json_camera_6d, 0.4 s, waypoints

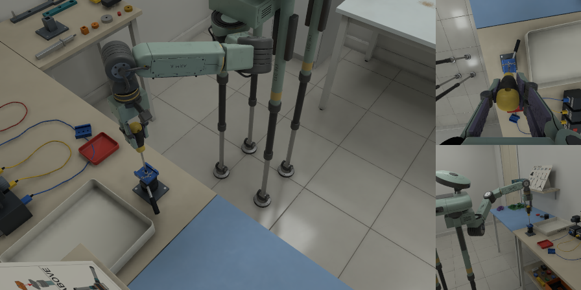R -216 -25 1026, 1 65 76, -75 51 -42, 31. Base. Camera 1025, -1 -65 -76
{"arm": {"position": [-0.216, -0.025, 1.026], "rotation": [0.661, 0.565, -0.494, -0.751, 0.509, -0.422], "gripper": 0.031}, "base": [0.000, 0.000, 0.000]}

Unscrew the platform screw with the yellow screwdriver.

{"arm": {"position": [-0.216, -0.027, 1.025], "rotation": [0.707, 0.535, -0.463, -0.707, 0.548, -0.447], "gripper": 0.000}, "base": [0.000, 0.000, 0.000]}
